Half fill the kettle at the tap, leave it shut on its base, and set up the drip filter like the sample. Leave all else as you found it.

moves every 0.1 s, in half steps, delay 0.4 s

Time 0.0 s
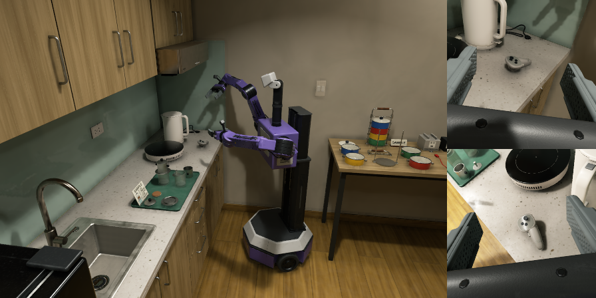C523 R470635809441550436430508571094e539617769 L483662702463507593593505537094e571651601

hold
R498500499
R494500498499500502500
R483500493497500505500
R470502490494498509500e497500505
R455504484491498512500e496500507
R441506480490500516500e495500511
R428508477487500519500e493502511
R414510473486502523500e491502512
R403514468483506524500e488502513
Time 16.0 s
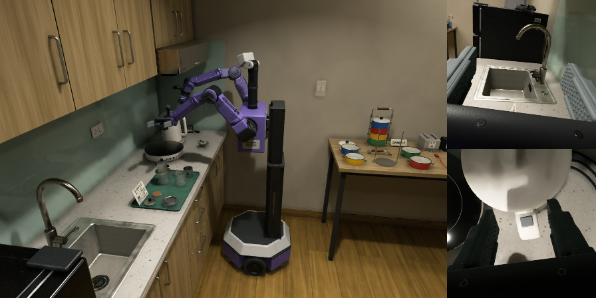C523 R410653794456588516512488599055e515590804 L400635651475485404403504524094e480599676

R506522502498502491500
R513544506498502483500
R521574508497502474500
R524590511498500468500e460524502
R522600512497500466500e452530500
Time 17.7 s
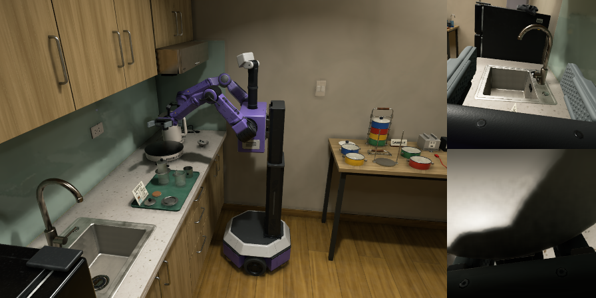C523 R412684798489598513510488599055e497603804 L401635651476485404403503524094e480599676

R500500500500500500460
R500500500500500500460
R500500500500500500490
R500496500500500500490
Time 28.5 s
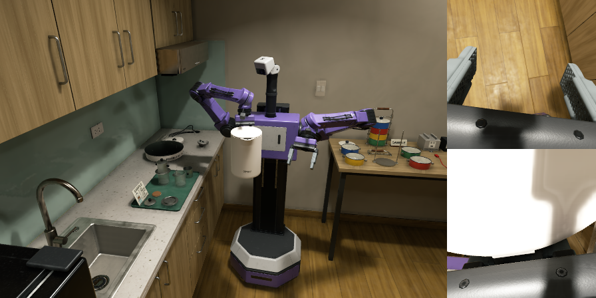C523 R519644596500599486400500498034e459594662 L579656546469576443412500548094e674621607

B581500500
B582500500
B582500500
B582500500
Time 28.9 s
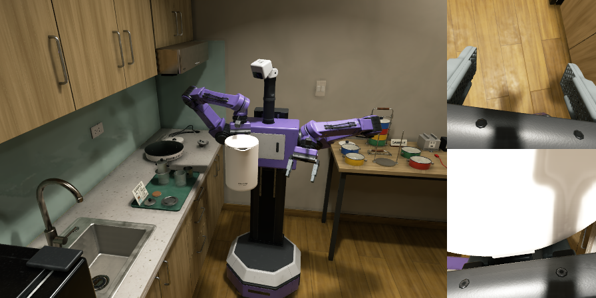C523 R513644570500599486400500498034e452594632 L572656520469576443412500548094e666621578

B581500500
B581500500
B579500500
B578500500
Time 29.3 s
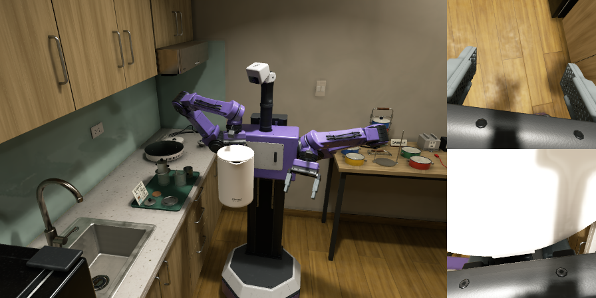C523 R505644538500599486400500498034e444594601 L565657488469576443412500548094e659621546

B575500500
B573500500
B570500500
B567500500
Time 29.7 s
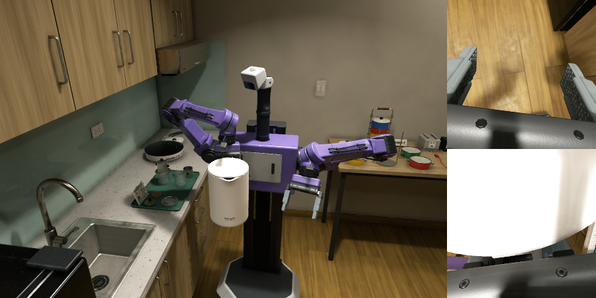C523 R497644504500599486400500498034e437594570 L556657453469576443412500548094e651621515

B563500500
B559500500
B555500500
L501498504 B550500500
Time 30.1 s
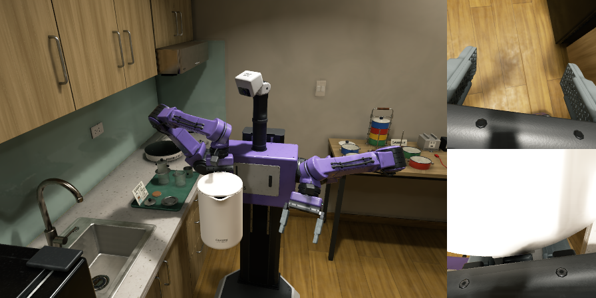C523 R491644480500599486400500498034e430594543 L550657429469576443412500548094e644621488

B546500500
B541500500
B536500500
B530500500
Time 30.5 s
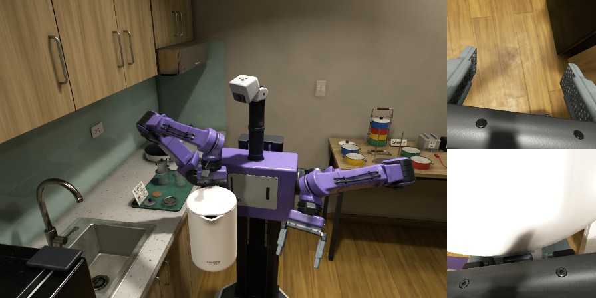C523 R485644455500599486400500498034e424594521 L544657404469576443412500548094e639621466

B524500500
B518500500
B513500499
hold
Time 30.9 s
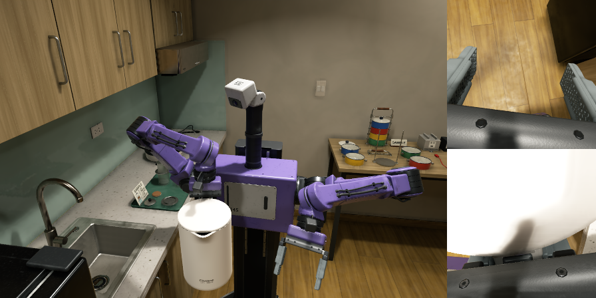C523 R481644440500599487400500498034e421594507 L540657390469577444412500548094e636621452

B502500497
B500500492
B500500483
B500500473
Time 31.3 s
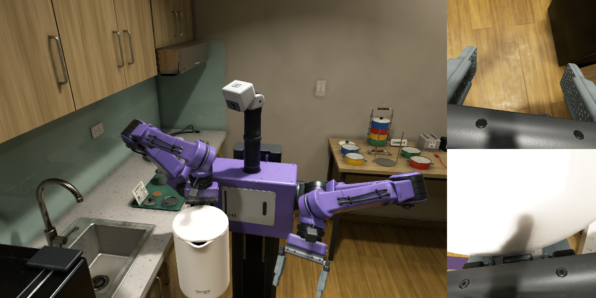C523 R480644435500599486400500498034e420594501 L539657384469576443412500548094e634621447

B500500464
R498494501 L496500501 B500500456
B500500449
B500500442
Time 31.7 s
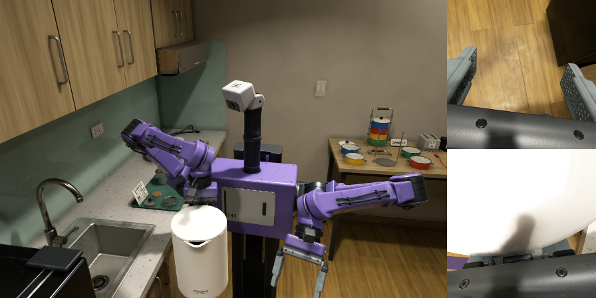C523 R478644436500599486400500500034e419594505 L536656384467576444414500550094e632621443

L499498502500502500500 B500500435
R498494501 B500500429
R498494501494502500500 L499498502 B500500423
B500500419
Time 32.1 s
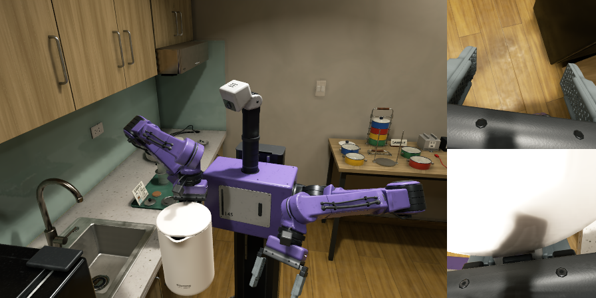C523 R468644443498599487401500513034e418594519 L519657384461576449421500561094e620621429

L499498504 B500500415
R501494502496500501500 B500500412
B500500410
B500500409
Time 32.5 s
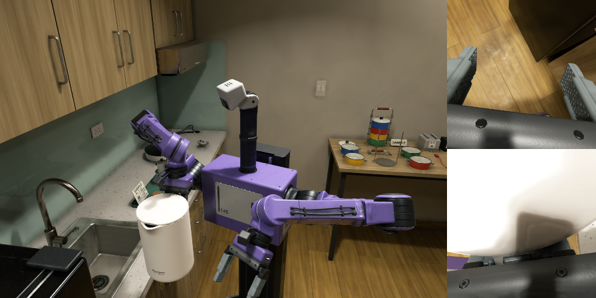C523 R453644458495599487406500535034e421594542 L489657389450577460437500578094e600621411

B500500409
B500500410
B500500412
B500500414
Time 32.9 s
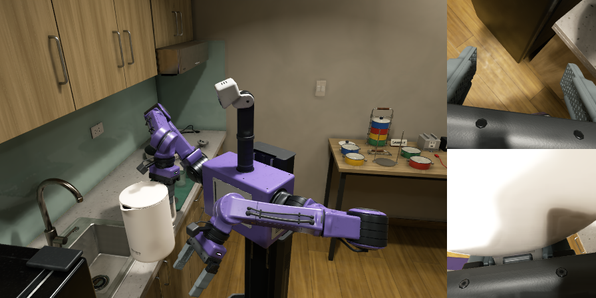C523 R442644475493599488416500555034e430594566 L463657399443577471455500589094e572621396

B500500418
B500500422
B500500428
B500500434
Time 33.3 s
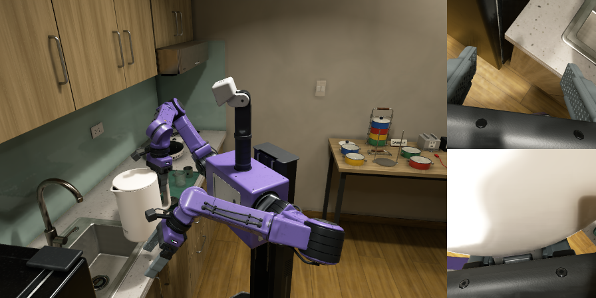C523 R434644499490599491434500575034e445594588 L433657421437577488481500598094e542621388

L502498499 B500500441
B500500449
B500500456
L503500497 B500500465
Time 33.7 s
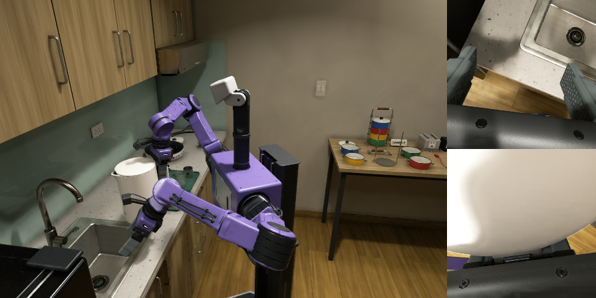C523 R432644518488599493451500587034e461594602 L415657442436577501501500600094e515620387

R501492496 B500500473
B500500483
L503500497500498500500 B500500491
R501494496
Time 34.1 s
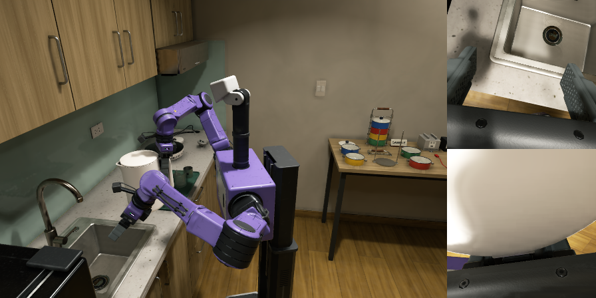C523 R433644529487599494461500592034e473594610 L408656455436577508513500599094e499621389

hold
hold
hold
R485514496e473514501 L495500505501506504500
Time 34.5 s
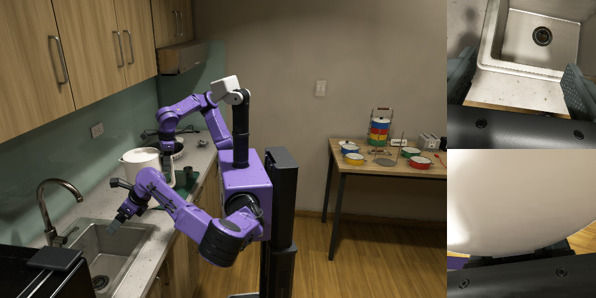C523 R433644532487599495465500594034e476594611 L405657460437577511517500599094e495621390

R465536493499498504500e446530502 L488500507504514509500
R440562486499496504500e422542496 L479502509505520514500
R422580483497494503500e421542487 L474504512506524516500
R410592480497494503500e426538476 L474504512508526517500
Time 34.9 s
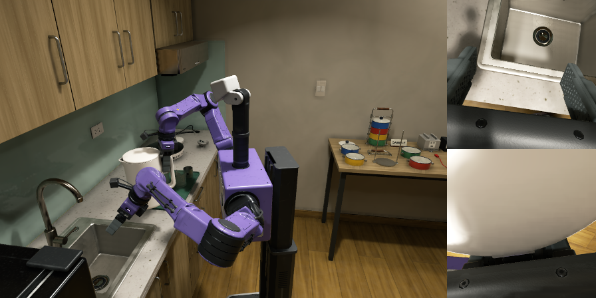C523 R433645532487599495465500594034e475594611 L405657460436576511518500598094e495621390

R408598480497494503500e432534469 L476502514507526519500
R408600480499494504500e434532462 L478500513507526519500
R409600478498494506500e435534458 L476500512507526519500
R406598479498494506500e436538454 L476500512506526518500
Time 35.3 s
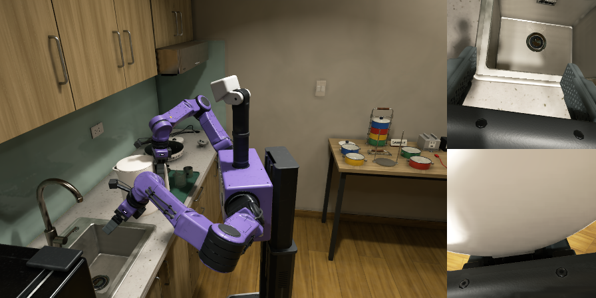C523 R421658529488599494463501593034e464600610 L401657461432570522529499596094e495624388

R406594479498494506500 L476502514508526517500
R409584478 L476500514507526519500
R413572477 L477500515507526519500
R418556474498498506500 L478500513506526518500
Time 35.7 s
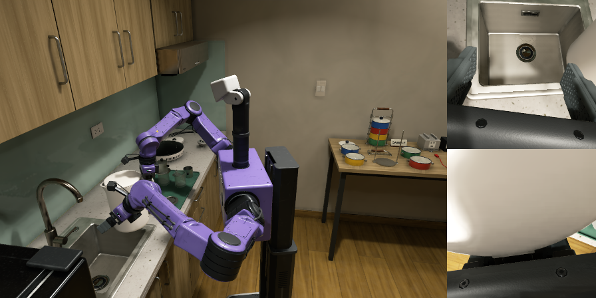C523 R409672527488599494460500592034e453605604 L398657463430564532541499591094e496629387

R424546474 L478502511506526518500
R431544473 L478500511507526519500
R437548473 L478502513507526519500
R450558472 L478500513508526517500
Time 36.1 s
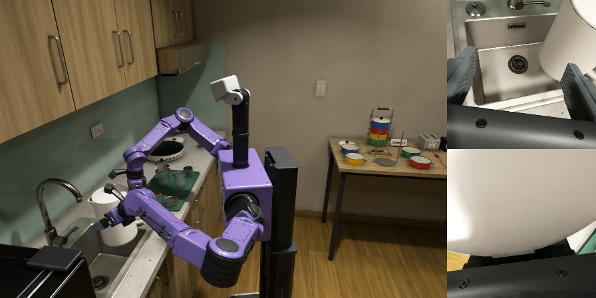C523 R394686523488599494459500591034e445612597 L393658466430555545554501584094e495632386

R462568471 L480500513506526516500
R476580473 L480500513506526516500
R485586471 L484500512506522516500
R490592466499502504500 L490500508505516512500
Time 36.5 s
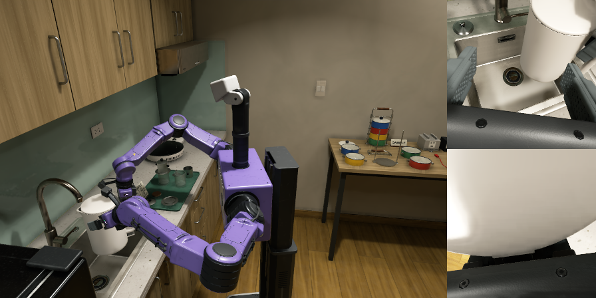C523 R385693519488599494458500591034e439618589 L390658467432548555564503577094e494635385

R494594461
R493596455497504503500
R495596455497504505500
R496588462 L502498501
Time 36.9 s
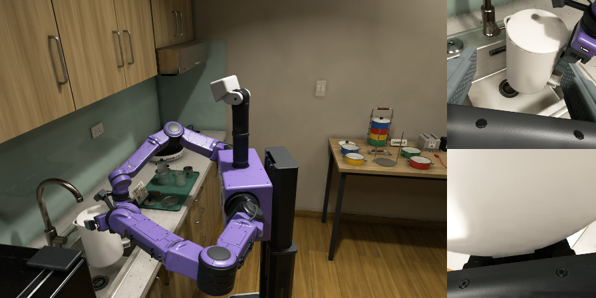C523 R382709514488599494459500591034e434625584 L387659469436541565573506568094e491638385

R498578470
R499564481498502506500
R499550489
R501530496
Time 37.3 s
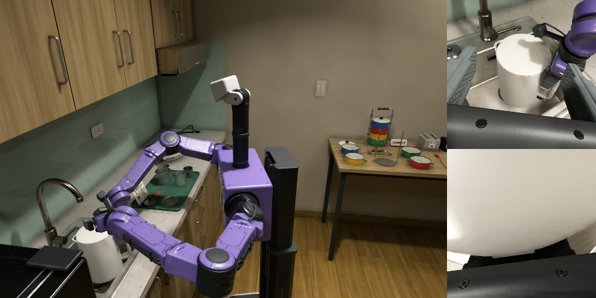C523 R381725508488599494461500592034e431635576 L387659469436540566574506567094e491638385

hold
R502502501499500502500
hold
hold
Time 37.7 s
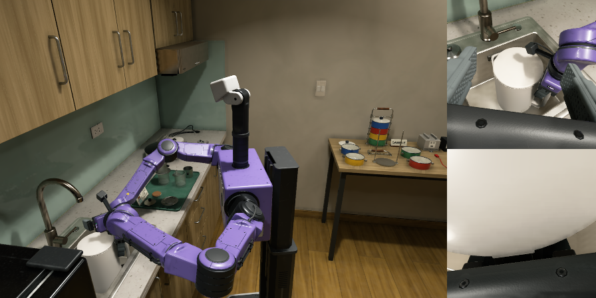C523 R381733506487599494462500592034e430641572 L387659469437540566574506567094e491638385

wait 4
L499500502
hold
hold
hold
R500502500501500496521 L500498500
hold
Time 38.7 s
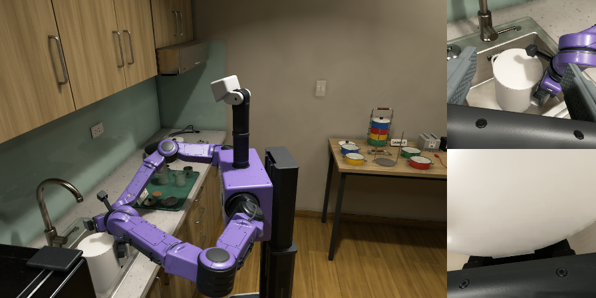C523 R381733506485599494462500592034e430641573 L387659469436540566574506567094e491638385

hold
hold
R502498501
R506476502498500506500e504474509
R512450503495500511500e508450523
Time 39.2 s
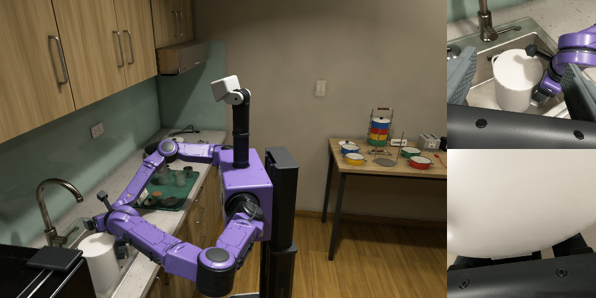C523 R381733506487599494462500592055e430642572 L387658469436540566574506567094e491638386

R518424503490500520500
R520412501488500530500
R517418492484500537500
R511430482482500543500
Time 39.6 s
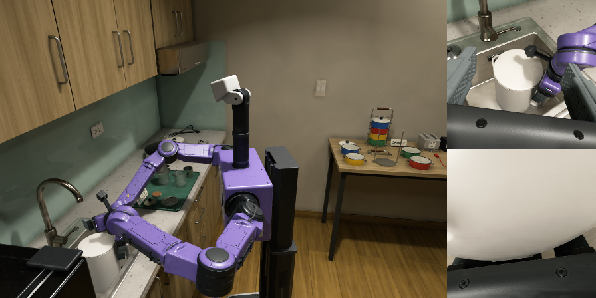C523 R381731506485599494461500592055e430639573 L387658469436540566574506567094e491638386

R507442475479500546500
R506448470479500548500
R506450470479500548500
R506454470479498546500
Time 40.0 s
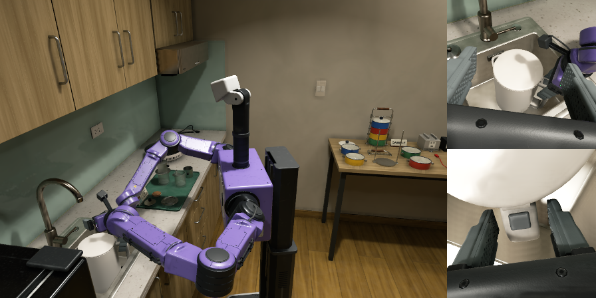C523 R384718506468594487462500592055e433627580 L387658470437540566574506567094e491638386

R504466476483498539500
R501482480485498531500
R498502485490500520500
R495520488
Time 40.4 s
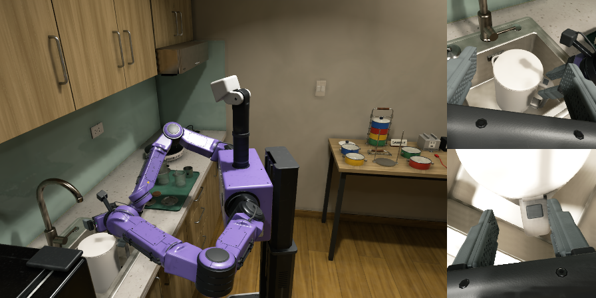C523 R384712502448583479462500592055e436621581 L387658469437540566574506567094e491638386

R494530492
R495534497
R496526499
R499514502
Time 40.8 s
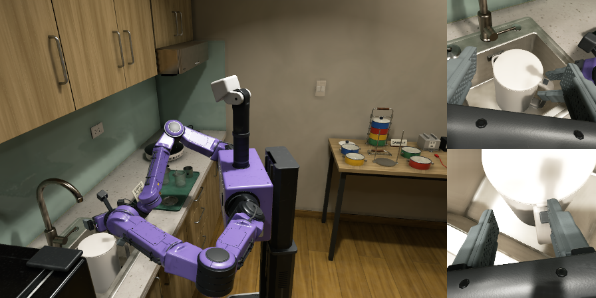C523 R384709499436572473461500592055e436621580 L387658469436540566574506567094e491638386

R511496507
R523476516499502498500
R524460542491508494500
R517448569482516491500
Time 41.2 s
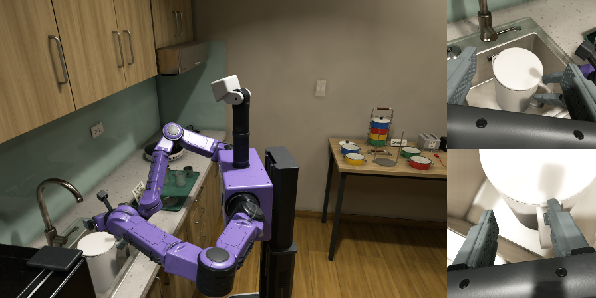C523 R384712498434570473461500592055e435623578 L387658470436540566574506567094e491638386

R498452599471526486500
R481462619463534482500e536504636
R467472632460540479500
R460476636457542476500
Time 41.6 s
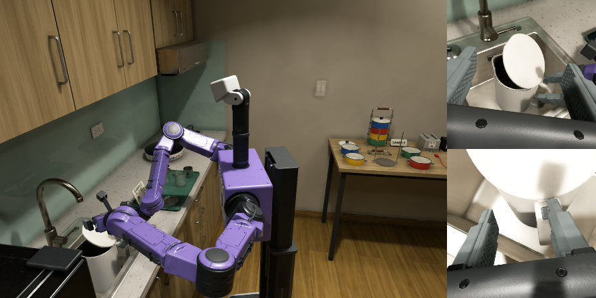C523 R387708503435571473464503593055e437620585 L387658469437540566574506567094e491638386

R458478636455544476500
R454478626455544476500
R447482604453546475500
R441488575453548475500
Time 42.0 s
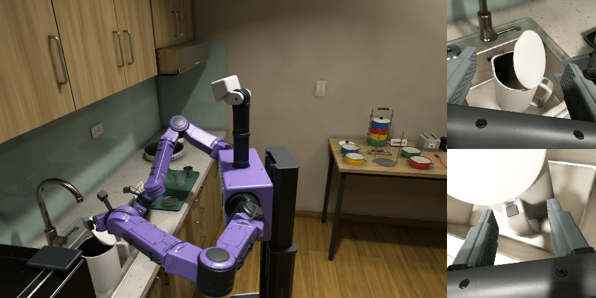C523 R383703521437572471483524596055e443621606 L387658469437540566574506567094e491638386

R431498535451548474500
R425504503451550474500
R419508478449550474500
R417510463449550474500
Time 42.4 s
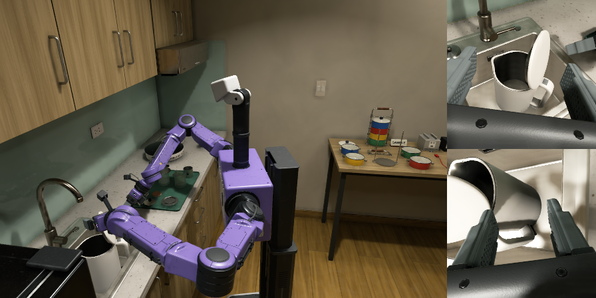C523 R377700537439572468506545589055e451628621 L387658470436540566574506567094e491638386

R416510457449548474500
R417512455449548474500
R417512455451548474500
R417512455451550474500
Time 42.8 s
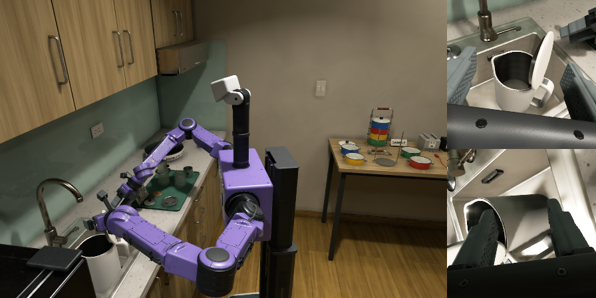C523 R364701538440572465538565566055e446633619 L387658469436540566574506567094e491638386

R417510455451548474500
R419510456451548474500
R424510459454544477500
R433510464460540481500
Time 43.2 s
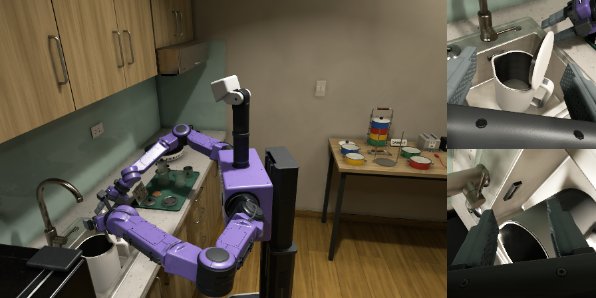C523 R353702532441571461559571539055e439639611 L387658469436540566574506567094e491638386

R446508469467532485500
R461504477474524489500
R475502485
R488502493493508496500
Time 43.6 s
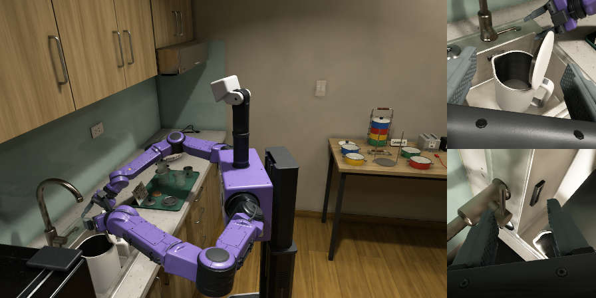C523 R339704525440568459575567502055e434646601 L387658469436540566574506567094e491638386

hold
hold
hold
hold
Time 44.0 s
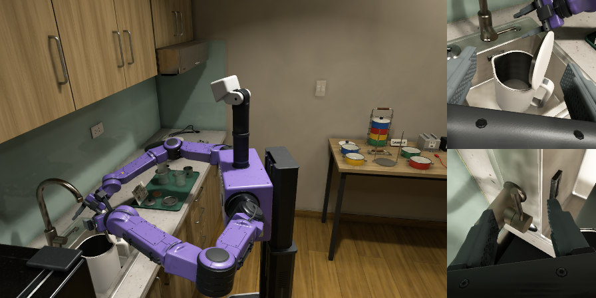C523 R334705522439567457577562487055e432649596 L387658469436540566574506567094e491638386

hold
hold
R499500502
hold
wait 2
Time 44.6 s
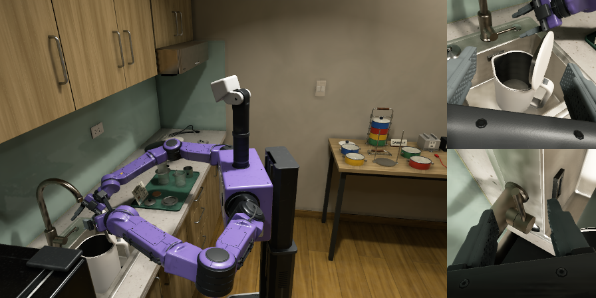C523 R334705522439567458577562486055e432649596 L387658469436540566574506567094e491638386

hold
R489510493500500500475
R479520486
R467530477
R463536476
R461536475
R466532479
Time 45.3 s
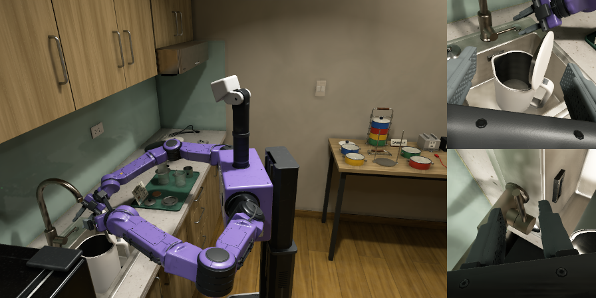C523 R332706521439567458577562486030e431650594 L387658470436540566574506567094e491638386

R475524485
hold
hold
hold
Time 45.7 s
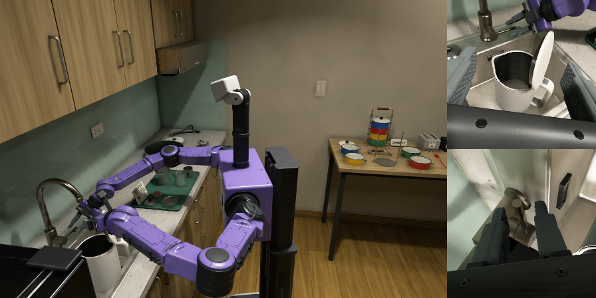C523 R327711518439567458578562486030e430656585 L387658469436540566574506567094e491638386

hold
hold
R500500500500500500496
hold
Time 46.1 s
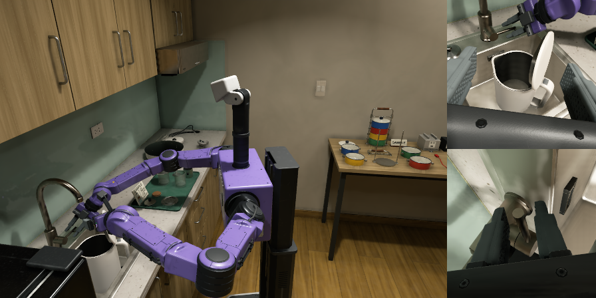C523 R325713517439567458577562486030e429658582 L387658469436540566574506567094e491638386

R500500500500500500496
hold
R500500500500500500496
hold
R500500500500500500496
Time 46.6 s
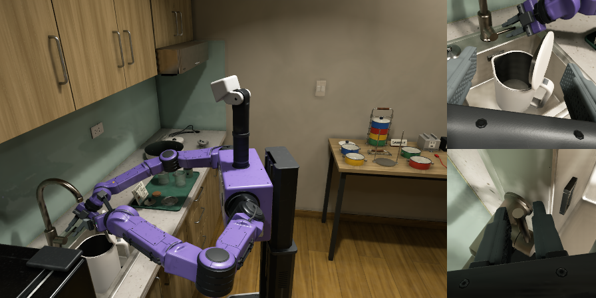C523 R325713517439567458577562486022e429658582 L387658469436540566574506567094e491638386

hold
R502500501500500500496
hold
R500500500500500500497
